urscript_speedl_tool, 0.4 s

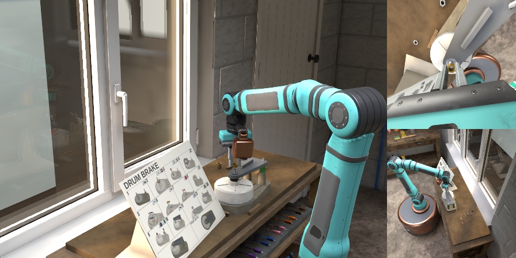R 155 667 1663, 0 100 0, 98 0 19, 18. Base. Camera 1564, 0 31 95, 100 -1 0

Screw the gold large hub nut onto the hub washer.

speedl(in_tool([-0.001, -0.002, 0.016, 0.00, 0.00, 0.00]), a=5)
rq_move(255)
set_base([0.000, 0.000, 0.000])
